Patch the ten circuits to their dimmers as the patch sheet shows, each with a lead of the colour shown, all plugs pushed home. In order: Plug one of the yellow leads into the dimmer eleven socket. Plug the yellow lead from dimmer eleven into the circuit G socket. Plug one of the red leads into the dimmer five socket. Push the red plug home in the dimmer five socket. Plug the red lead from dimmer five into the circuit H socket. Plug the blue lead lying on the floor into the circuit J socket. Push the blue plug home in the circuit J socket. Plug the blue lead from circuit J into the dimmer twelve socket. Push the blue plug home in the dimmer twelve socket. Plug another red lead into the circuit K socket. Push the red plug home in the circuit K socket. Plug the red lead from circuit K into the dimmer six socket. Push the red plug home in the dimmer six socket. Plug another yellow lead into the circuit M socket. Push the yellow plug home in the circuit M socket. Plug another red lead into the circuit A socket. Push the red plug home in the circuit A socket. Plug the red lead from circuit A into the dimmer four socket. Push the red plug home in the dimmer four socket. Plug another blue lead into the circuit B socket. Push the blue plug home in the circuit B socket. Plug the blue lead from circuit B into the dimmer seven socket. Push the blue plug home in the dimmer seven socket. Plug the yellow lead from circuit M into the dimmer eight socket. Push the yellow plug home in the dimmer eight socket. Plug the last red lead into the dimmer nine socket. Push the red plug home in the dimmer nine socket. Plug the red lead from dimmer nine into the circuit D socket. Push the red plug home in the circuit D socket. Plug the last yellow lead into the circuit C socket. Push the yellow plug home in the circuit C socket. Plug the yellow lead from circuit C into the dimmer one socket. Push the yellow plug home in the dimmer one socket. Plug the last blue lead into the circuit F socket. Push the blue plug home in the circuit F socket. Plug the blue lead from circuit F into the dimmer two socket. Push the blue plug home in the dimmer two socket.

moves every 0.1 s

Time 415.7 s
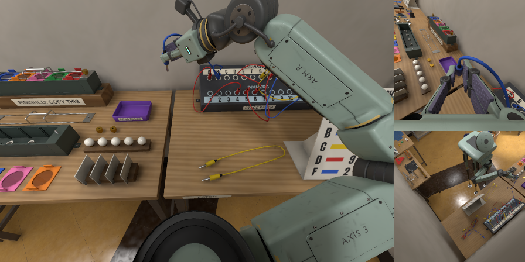C547 R477539364430543557552476582015e581554276 E498547

R455484500521490500500
R449484500519492501500
R448486501513495501500
R449488500507497500500
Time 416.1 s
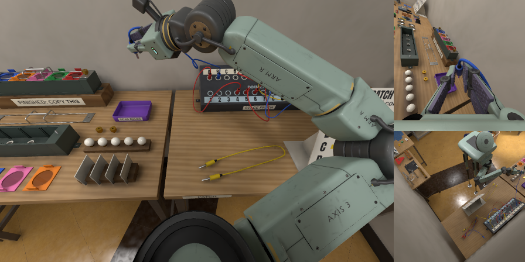C547 R455532364424530558543456579015e575550286 E498547

R456491500503499500500
R467494501
R478496501
R486497501500500500500e491495510
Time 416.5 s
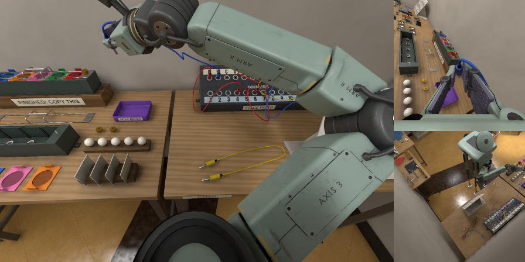C547 R442530365424529558543455579015e567539292 E498547

R492498500e495505512
R496499500e498507509
Re499504504
hold
